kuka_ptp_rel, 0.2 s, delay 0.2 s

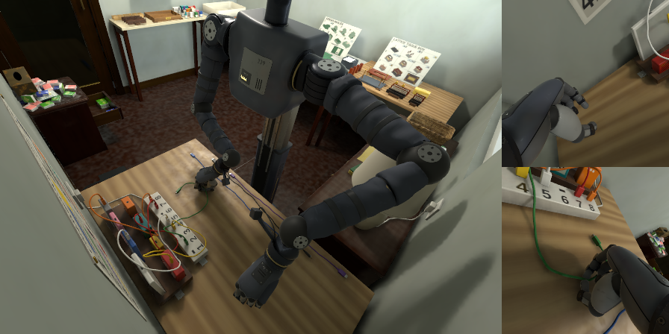R joints 11 10 -75 94 -20 -103 115, 314 -25 5, 1 1 -100, 73 -68 0, 0, tips 18 37 106, 19 51 108, 7 45 63, -10 43 56, -22 42 51. L joints 82 77 -110 102 53 -33 47, 521 413 200, -1 0 -100, -100 2 1, 15, tips 15 -25 124, 15 -69 126, 6 -43 74, -10 -40 66, -21 -39 59. Torso joints 886. Base. Camera 708 497 856, -56 -42 -72, -69 71 12

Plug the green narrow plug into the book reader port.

R: PTP_REL {A1 2.92, A2 -1.98, A3 -3.50, A4 -1.93, A5 2.20, A6 0.86, A7 -0.46}
L: PTP_REL {A1 -0.01, A2 -0.01, A3 -0.02, A4 -0.08, A5 0.09, A6 0.07, A7 -0.09}
